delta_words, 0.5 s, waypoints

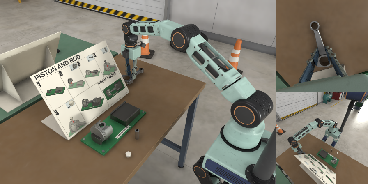R -35 695 1100, 0 100 0, 76 0 -65, 28. Base. Camera 728, 0 60 80, 100 -1 0

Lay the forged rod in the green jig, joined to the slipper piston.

R right 42 up 92 near 55 cw 14 tipleft 1 close 28 B500500500
